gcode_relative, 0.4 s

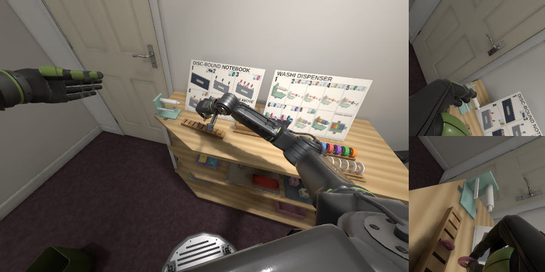R 640 -156 97, 43 -20 -88, 67 73 16, 0, tips 15 40 124, 17 53 125, 7 44 67, -9 40 59, -21 40 54. L 522 172 389, 39 -90 -20, -83 -43 35, 96, tips 15 12 123, 21 -106 124, 4 -106 125, -13 -107 122, -28 -104 102. Base. Camera 101 -18 545, 66 -17 -73, -24 -97 0

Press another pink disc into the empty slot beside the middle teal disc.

T1 G91 G1 X-22.9 Y-71.2 Z50.0 A1.6 B2.8 C2.4 S0.0
T1 M100 (thumb) 0.6 1.0 -0.1
T1 M100 (middle) 0.0 0.0 -1.6
T1 M100 (ring) -0.4 0.4 -0.9
T1 M100 (little) -0.4 1.2 -2.2
T2 G91 G1 X-0.2 Y-0.6 Z0.2
